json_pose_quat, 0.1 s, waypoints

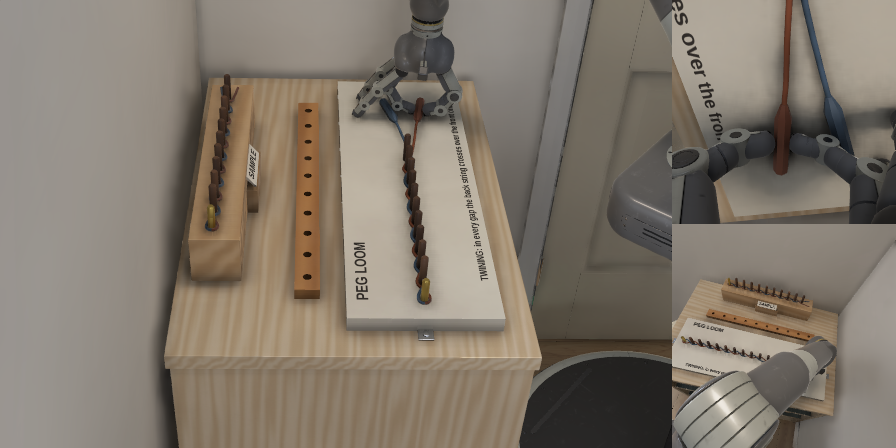R 617 48 832, 1 1 -100, 85 53 2, 13, tips 0 -21 158, 30 114 165, 0 15 161, -30 114 165. Base. Camera -328 1425 1862, 50 -60 -62, -76 -65 2
{"arm": {"position": [0.617, 0.048, 0.832], "rotation": [0.004, 0.483, 0.875, 0.007], "gripper": 0.013, "thumb": [0.000, -0.021, 0.158], "index": [0.030, 0.114, 0.165], "middle": [0.000, 0.015, 0.161], "ring": [-0.030, 0.114, 0.165]}, "base": [0.000, 0.000, 0.000]}

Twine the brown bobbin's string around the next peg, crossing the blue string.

{"arm": {"position": [0.615, 0.049, 0.832], "rotation": [0.001, 0.479, 0.878, 0.001], "gripper": 0.020, "thumb": [0.000, -0.025, 0.158], "index": [0.030, 0.112, 0.166], "middle": [0.000, 0.019, 0.161], "ring": [-0.030, 0.113, 0.166]}, "base": [0.000, 0.000, 0.001]}
